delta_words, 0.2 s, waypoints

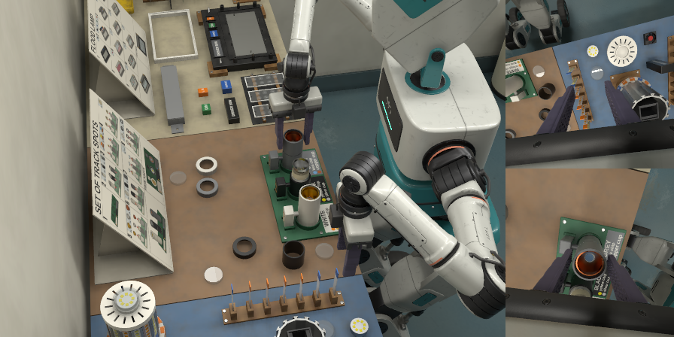R 106 1318 1308, 0 100 0, 97 0 22, 64. L 188 1155 812, 0 100 0, 9 0 -100, 55. Base. Camera 1422, 0 74 68, 100 0 0

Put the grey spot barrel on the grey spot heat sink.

R right 0 ccw 1 open 5 L right 0
